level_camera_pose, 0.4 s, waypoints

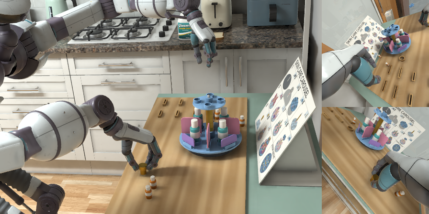R -126 776 1228, 1 100 0, 98 -1 18, 21, tips 21 38 153, 34 78 155, 9 80 155. L 123 604 1686, 0 100 0, -58 0 82, 19, tips 22 -30 153, 23 -86 155, 9 -54 93. Base. Camera 821, -4 42 90, 100 8 0
R468694557501600500598499518021t500500500i500500500m500500500 L531651671500600500442500582019t500500500i500500500m500500500 B500500500

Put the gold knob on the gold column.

R468689557501600500598499518005t501513496i499492498m499493497 Li500499500
